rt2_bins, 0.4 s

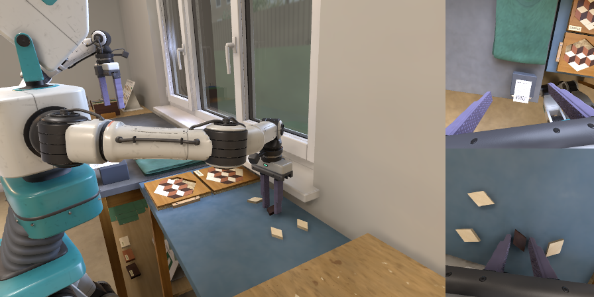R 557 -352 18, 0 0 -100, 11 99 0, 40. L 399 347 316, 0 0 -100, 0 -100 0, 128. Base. Camera -97 -848 505, 64 69 -33, 72 -69 -6

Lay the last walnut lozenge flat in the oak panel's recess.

0 128 128 128 128 128 128 255 128 128 128 128 128 128 0 128 128 128
